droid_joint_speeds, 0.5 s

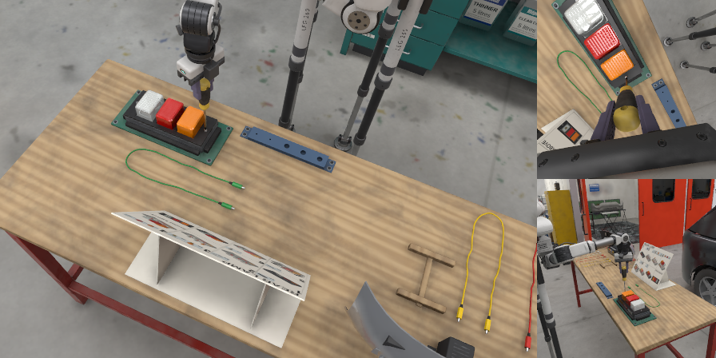R joints 98 110 -85 98 -69 92 122, 587 -362 223, 0 1 -100, -86 50 1, 31. Torso joints 671. Base. Camera 1334 -111 1106, -52 -4 -86, -20 98 8

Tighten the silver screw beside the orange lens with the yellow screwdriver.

[0.01, 0.01, 0.00, 0.02, 0.00, -0.02, 1.03, 0.81, 0.000, 0.000, 0.000, 0.000]
